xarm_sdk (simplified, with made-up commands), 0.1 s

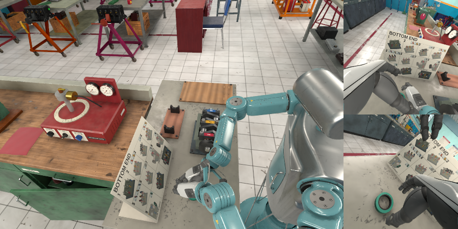R 472 165 59, 0 -1 -100, 92 39 -1, 75, tips 15 2 125, 24 91 126, 6 92 125. L 469 228 236, 12 -77 -63, -78 -46 42, 96, tips 15 12 123, 23 -101 126, 6 -106 125. Base. Camera 354 581 938, 30 -65 -70, -93 -36 -7
right.set_servo_cartesian([471.9, 164.7, 59.4, -179.6, 0.3, 113.1])
right.set_gripper_position(660)
right.move_thumb(15.2, 2.0, 124.8)
right.move_index(23.8, 91.4, 125.5)
right.move_middle(6.4, 91.6, 125.3)
left.set_servo_cartesian([468.6, 227.9, 235.9, 146.2, -41.0, -35.6])
left.set_gripper_position(850)
left.move_thumb(15.2, 12.1, 123.0)
left.move_index(23.2, -101.3, 125.7)
left.move_middle(6.1, -106.4, 124.9)
base.move(0.0, 0.0, 0.0)

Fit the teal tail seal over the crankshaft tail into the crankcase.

right.set_servo_cartesian([470.3, 180.9, 32.4, -180.1, 0.3, 114.1])
right.set_gripper_position(661)
right.move_thumb(15.4, 1.6, 124.8)
right.move_index(23.8, 91.5, 125.5)
right.move_middle(6.3, 91.2, 125.3)
left.set_servo_cartesian([473.9, 266.8, 223.1, 155.4, -35.6, -42.9])
left.move_thumb(15.9, 11.7, 122.6)
left.move_index(23.6, -105.4, 124.0)
left.move_middle(6.1, -106.6, 124.9)
base.move(0.0, -0.1, 0.0)
